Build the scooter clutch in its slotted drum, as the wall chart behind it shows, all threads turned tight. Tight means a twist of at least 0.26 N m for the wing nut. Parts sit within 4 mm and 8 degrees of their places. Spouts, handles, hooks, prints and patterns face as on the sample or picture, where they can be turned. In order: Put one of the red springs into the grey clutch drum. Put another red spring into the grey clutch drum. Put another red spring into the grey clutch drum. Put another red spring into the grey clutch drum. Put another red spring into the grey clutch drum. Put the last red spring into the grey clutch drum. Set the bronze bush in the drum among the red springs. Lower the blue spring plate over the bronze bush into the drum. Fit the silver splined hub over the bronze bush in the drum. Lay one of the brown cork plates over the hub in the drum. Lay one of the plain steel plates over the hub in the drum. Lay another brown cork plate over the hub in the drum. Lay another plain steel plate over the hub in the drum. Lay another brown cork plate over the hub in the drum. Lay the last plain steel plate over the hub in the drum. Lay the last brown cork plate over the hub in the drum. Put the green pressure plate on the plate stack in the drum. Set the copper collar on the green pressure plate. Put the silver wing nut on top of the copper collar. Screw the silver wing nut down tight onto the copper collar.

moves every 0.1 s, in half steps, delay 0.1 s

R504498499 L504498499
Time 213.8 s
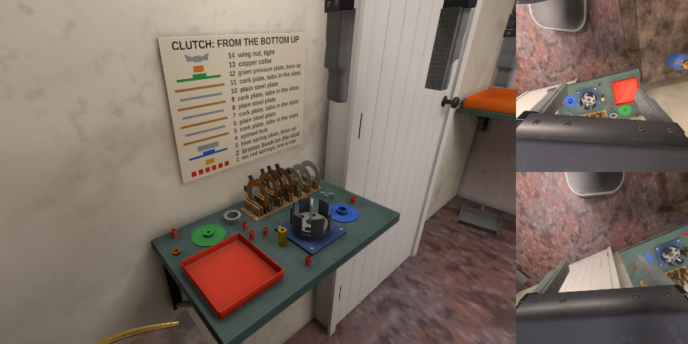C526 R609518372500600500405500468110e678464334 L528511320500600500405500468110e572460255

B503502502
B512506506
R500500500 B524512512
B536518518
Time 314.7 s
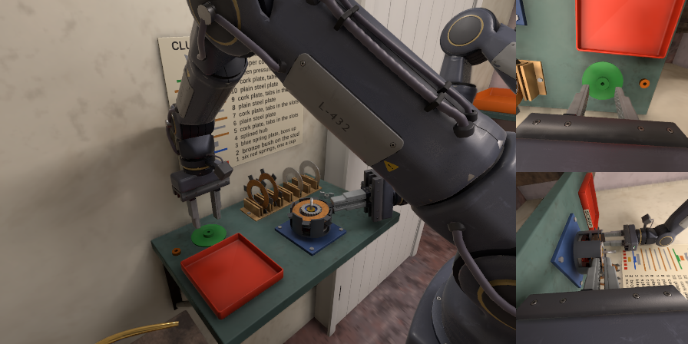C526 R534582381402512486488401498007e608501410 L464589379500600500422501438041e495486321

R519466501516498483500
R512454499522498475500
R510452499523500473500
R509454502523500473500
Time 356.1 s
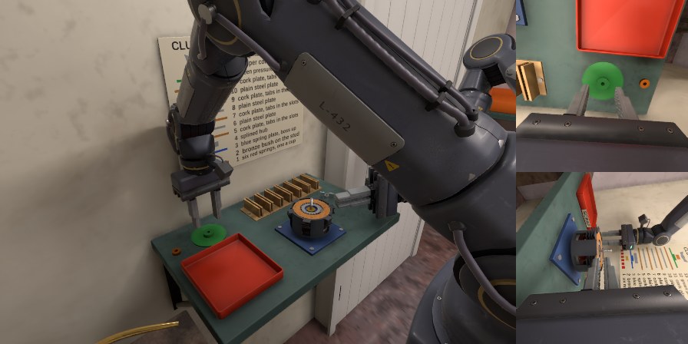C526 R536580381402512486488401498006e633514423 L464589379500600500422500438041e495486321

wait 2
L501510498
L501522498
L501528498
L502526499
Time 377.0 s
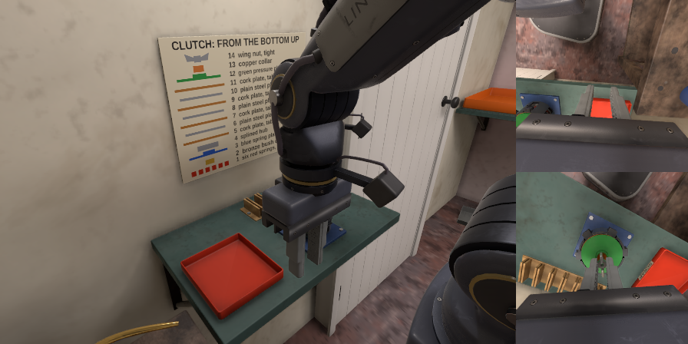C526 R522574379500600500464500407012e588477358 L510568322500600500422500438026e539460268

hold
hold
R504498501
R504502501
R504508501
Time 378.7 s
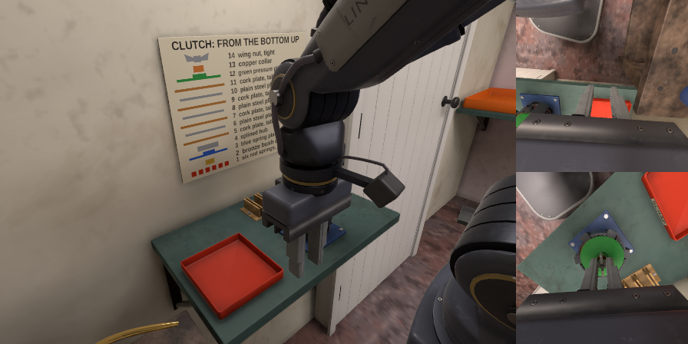C526 R522576379500600500400500500012e583480347 L510568321500600500422500438026e539460268

hold
hold
R504502501500500500527
hold
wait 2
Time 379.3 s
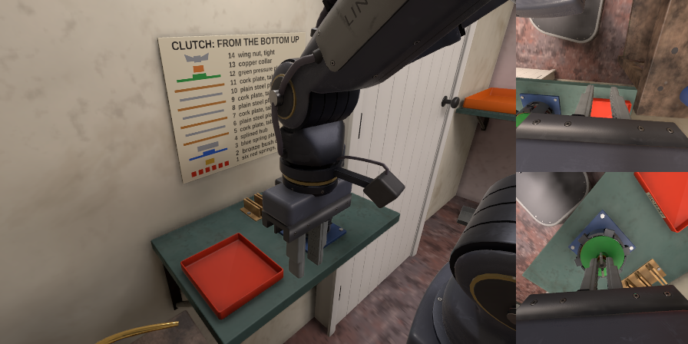C526 R522576379500600500400500502017e583480347 L510568321500600500422500438026e539460268

R502500499
hold
R508494506501492502500
R519484522501478502500
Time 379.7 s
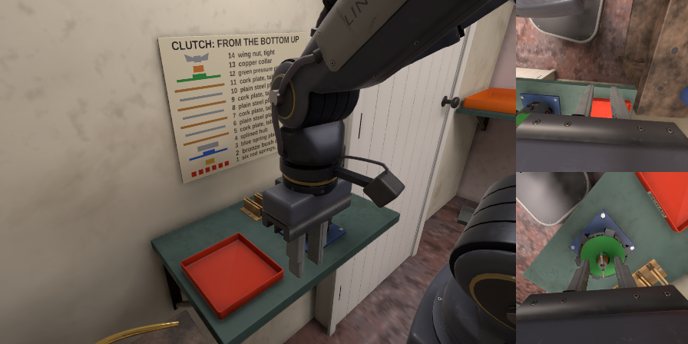C526 R522577379500600500400500501039e583479347 L510568322500600500422500438026e539460268

R527484530500466500500
R529492527500462500500
R529498515500462500500
R533498507502462499500
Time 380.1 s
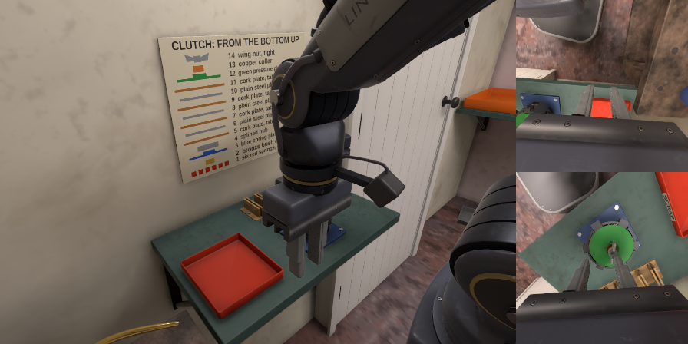C526 R526575384499600500402499480040e586477351 L510568322500600500422500438026e539460268

R534498501501462498500
R536498494501462496500
R535498484500462494500
R517496470498460494500
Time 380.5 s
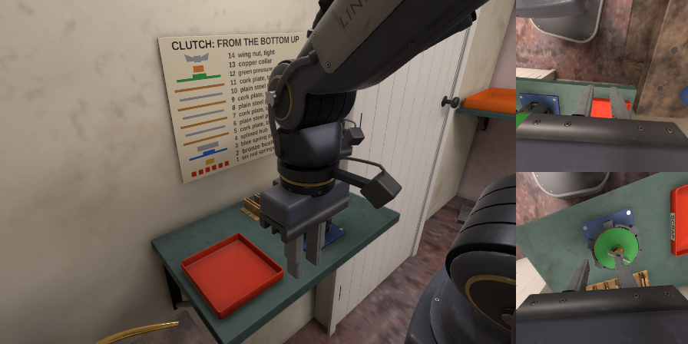C526 R529575384497600501412498452040e591473354 L509568322500600500422500438026e540460268

R492496473499458498500
R475500484499460498500
R466502491500462500500
R462502498500462500500
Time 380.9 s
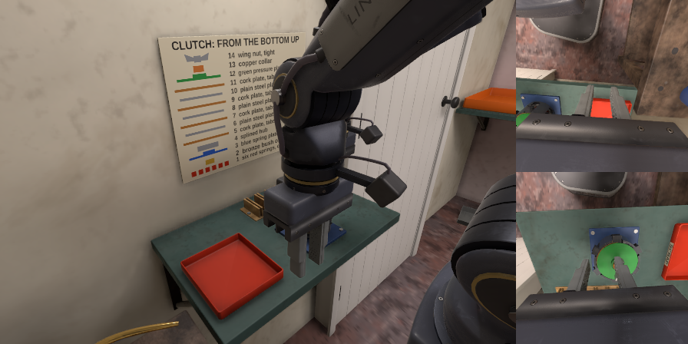C526 R529574380500600500430500429039e590475356 L510568322500600500421500438026e539460269

R466500512500462500500
R471498523501462502500e483520519
R480498531501464502500
R491498534500464500500
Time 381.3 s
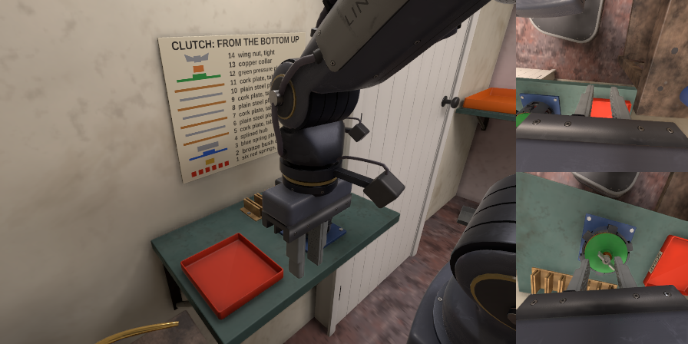C526 R521575383500600500453500412039e586479360 L510568321500600500422500438026e539460268

R503498532500462500500
R513498530502462501500
R520498528502464501500
R527500515502464499500
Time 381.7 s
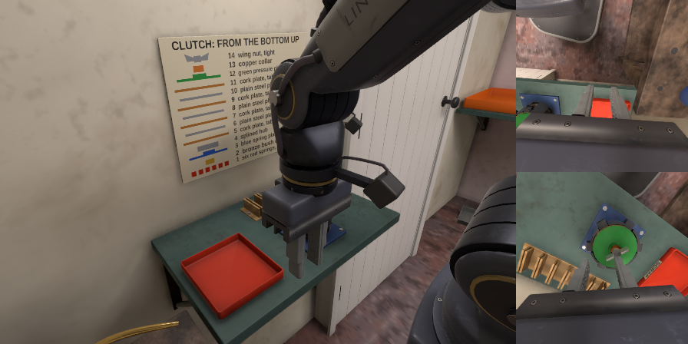C526 R521575387500600500476500403040e587479364 L510568321500600500422500438026e539460268

R526500497502462499500
R522500481500462500500
R511498474500462500500
R501498468500462500500
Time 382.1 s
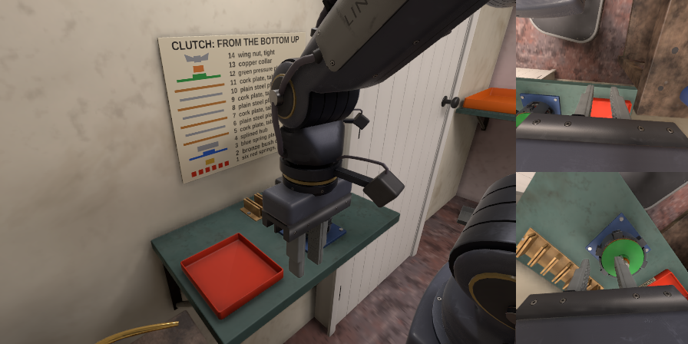C526 R525575388499600500503500400039e590477367 L510568322500600500421500438026e539460268

R494498464499462498500
R483498463499462498500
R472498475500462500500
R462500484498462501500
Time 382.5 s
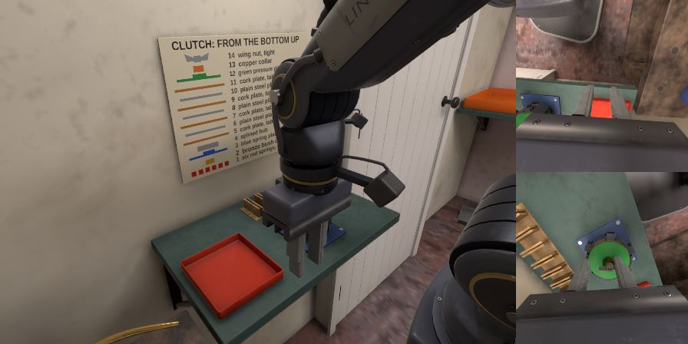C526 R523575382500600501534501406039e589478367 L510568322500600500422500438026e540460268

R463500496498464501500
R467500507501462502500
R476498517501462502500
R484498525501462502500
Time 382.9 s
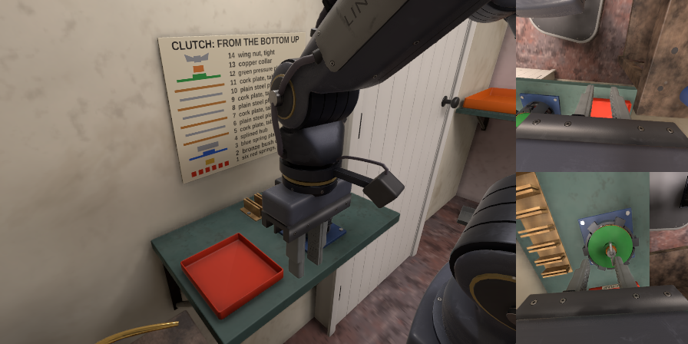C526 R516575381500600500556500417040e586482369 L510568321500600500422500438026e539460268

R496498528501464502500
R509498524500462500500
R519498517502462499500
R526498511502462501500
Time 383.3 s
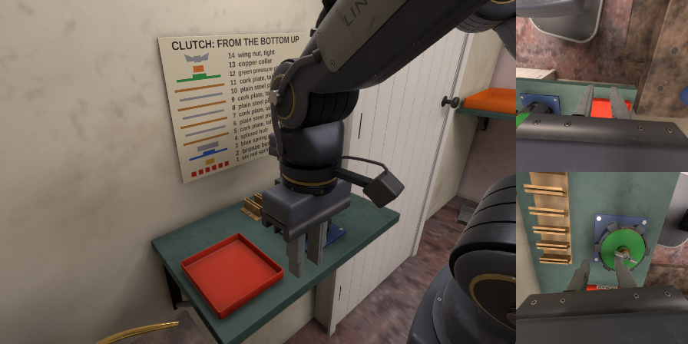C526 R514575386500600500579500439039e586484374 L510568321500600500422500438026e539460268

R527498494501464502500
R528498482500462500500e516482499
R525500472501462498500
R517498464499462498500
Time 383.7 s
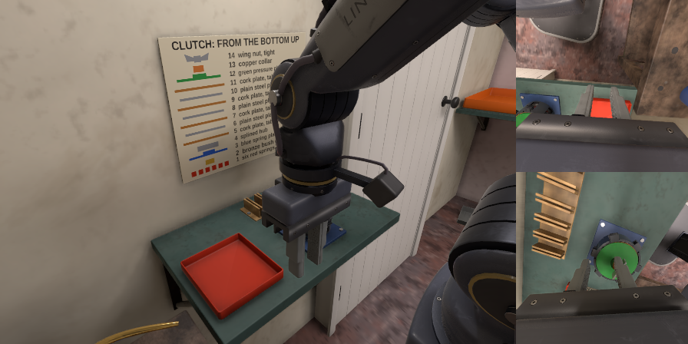C526 R519575385499600500593501463039e590481375 L510568322500600500422500438026e539460268

R507498467499470498500
hold
hold
hold
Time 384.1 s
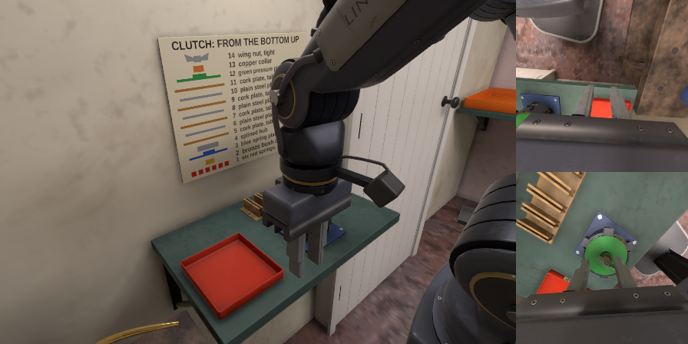C526 R520575380500600501598500479039e590480374 L510568322500600500422500438026e539460268

hold
R499500490500486500500
R495500483500470500500
R494498479501464502500
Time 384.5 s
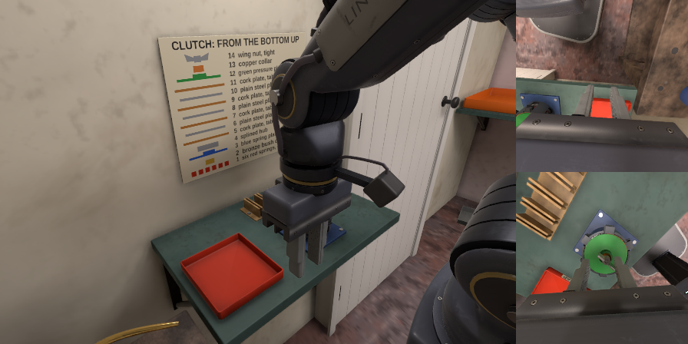C526 R520575378500600501599500489039e590481375 L510568322500600500422500438026e539460268

R495498481499464502500
R493498483500466500500
R490500486500466500500
R488498487500466500500
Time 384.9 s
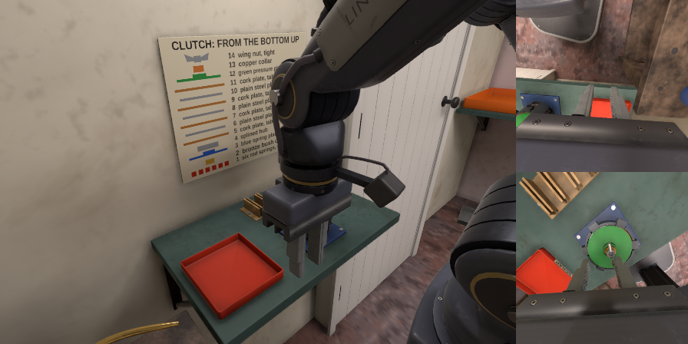C526 R518575375500600501599500512040e589482375 L510568322500600500422500438026e539460268

R488498489501464502500
R485498490499464502500
R486498496499464502500
R491498498501464502500
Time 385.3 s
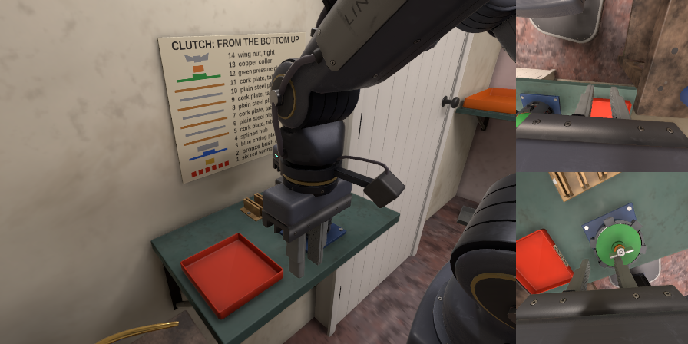C526 R516575373500600500593500538040e587484376 L510568321500600500422500438026e539460269

R494498500501466502500
R497498503500466500500
R498498507500466500500
R500500508501464502500
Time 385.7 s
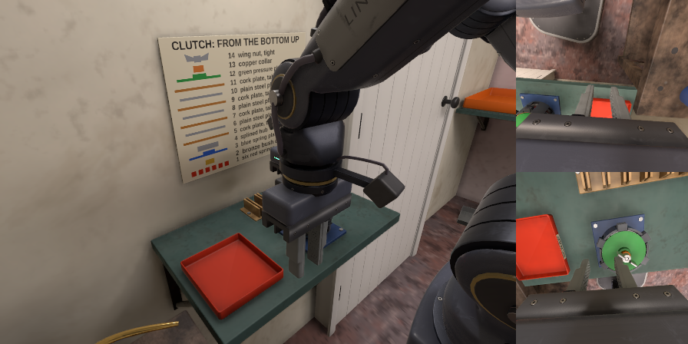C526 R514575373500600500580500560039e586486378 L510568321500600500422500438026e539460269

R502500508501464502500
R507498509500464500500
R507498509500468500500
R491494513500480500500
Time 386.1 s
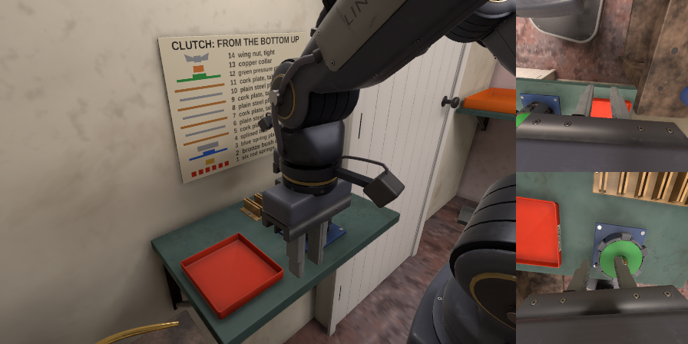C526 R514575375499600499559501581039e587488382 L510568322500600500422500438026e539460268

R479490521502490499500
R498492536500482500500
R533498543500470500500
R557508519501462502500
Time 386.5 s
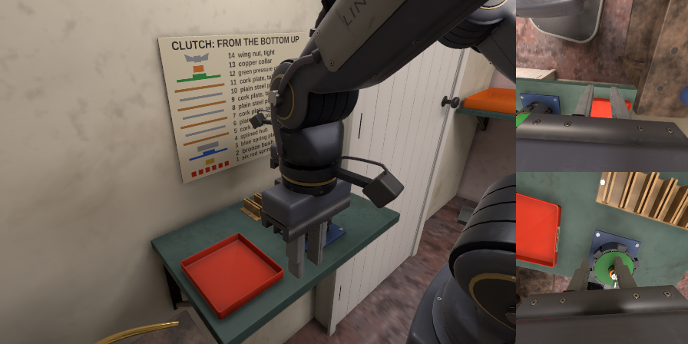C526 R515574382500600500546500589039e589489385 L510568322500600500422500438026e539460268

R557518482501464502500
R537514477500478500500
R514504490
hold
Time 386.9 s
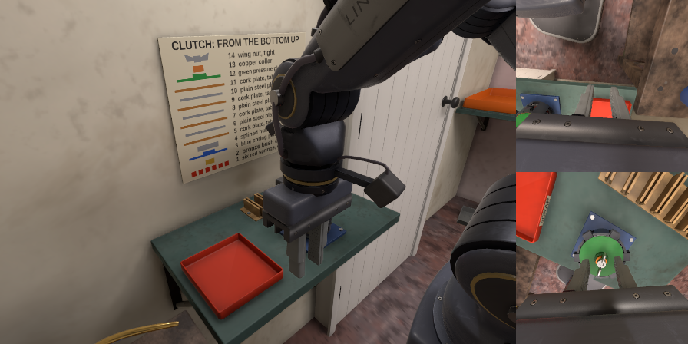C526 R522577379499600500530500595039e594486388 L510568321500600500422500438026e539460268

R502500499500500500500
R502500499500500500461
hold
hold
hold
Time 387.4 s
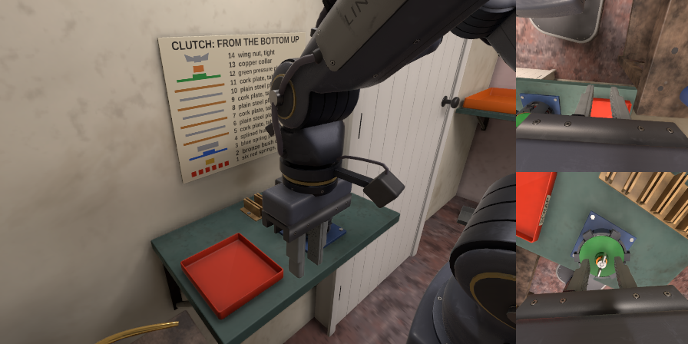C526 R522577379499600500530500595031e594486388 L510568322500600500422500438026e539460268

hold
hold
hold
hold
R502498499500508500500
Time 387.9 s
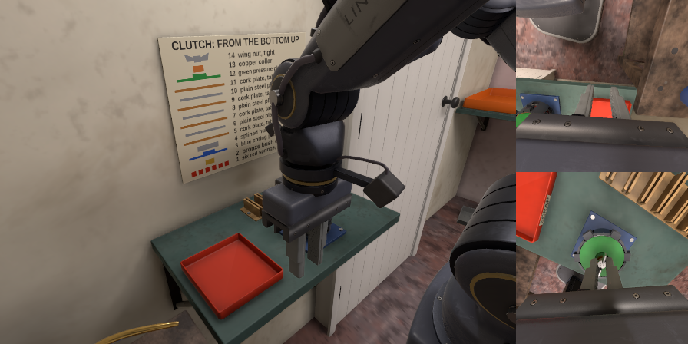C526 R522577379499600500530500595012e594486388 L510568322500600500422500438026e539460268

R502498499500546500500
R502498499500586500500
R502498499500606500500
R502498499500612500500e493480460
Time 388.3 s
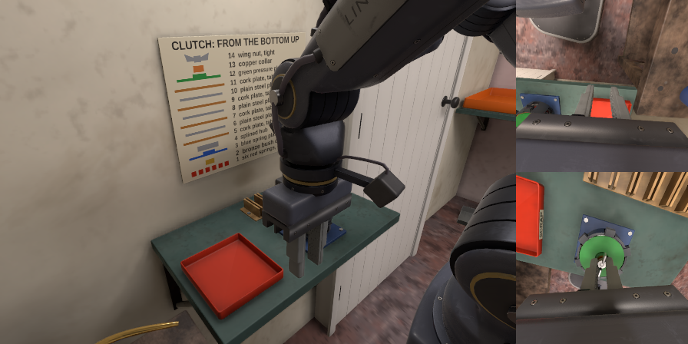C526 R522577379499600500558500581012e593485385 L510568322500600500422500438026e539460268

R502498499500610500500
R502498499500610500500
R502498499500612500500
R502498499500612500500
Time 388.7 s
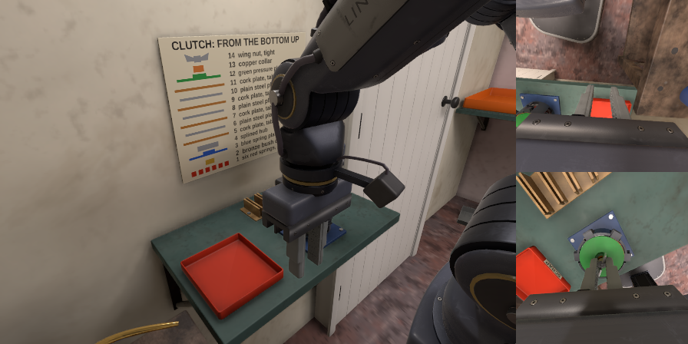C526 R522577379499600500600501503012e591481376 L510568322500600500422500438026e539460268

R502498499500612500500
R502498499500612500500
R502498499500610500500
R502498499500610500500
